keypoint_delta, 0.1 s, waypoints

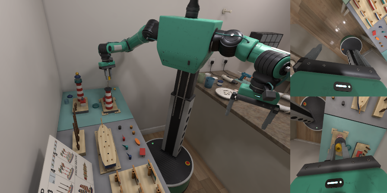R -238 479 1074, 11 98 -14, -72 -1 -69, 21. L 393 330 453, 0 100 0, -82 0 57, 110. Base. Camera 782, 4 50 86, 100 -7 0

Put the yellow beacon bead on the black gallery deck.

R491501507494500499506500506 L500500500501501499501501499 B500500500
